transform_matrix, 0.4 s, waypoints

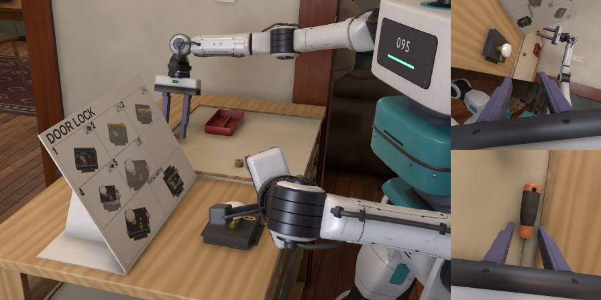R 537 -531 32, 13 25 -96, 89 -46 0, 46. L 464 172 216, -10 -93 -36, 27 -38 89, 54. Base. Camera 673 896 610, -18 -90 -40, -98 19 2
right matrix: 0.442 0.887 0.130 0.537 0.852 -0.461 0.247 -0.531 0.279 0.002 -0.960 0.032; gripper: 0.046
left matrix: 0.957 0.272 -0.098 0.464 0.012 -0.377 -0.926 0.172 -0.289 0.886 -0.364 0.216; gripper: 0.054
base: 0.000 0.000 0.000

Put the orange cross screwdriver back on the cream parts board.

right matrix: 0.443 0.887 0.130 0.522 0.852 -0.461 0.247 -0.522 0.279 0.001 -0.960 0.120
left matrix: 0.957 0.274 -0.099 0.464 0.012 -0.377 -0.926 0.172 -0.291 0.885 -0.364 0.216
